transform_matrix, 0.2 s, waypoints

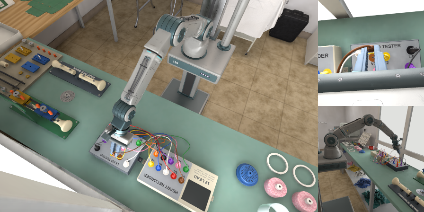R 828 -41 166, 53 3 -85, 4 -100 0, 12. Base. Camera 951 207 958, -46 -22 -86, -49 87 5
matrix: 0.845 0.045 0.532 0.828 0.036 -0.999 0.027 -0.041 0.533 -0.004 -0.846 0.166; gripper: 0.012
base: 0.000 0.000 0.000

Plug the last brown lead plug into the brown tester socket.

matrix: 0.844 0.045 0.535 0.832 0.036 -0.999 0.027 -0.041 0.536 -0.003 -0.844 0.137; gripper: 0.000
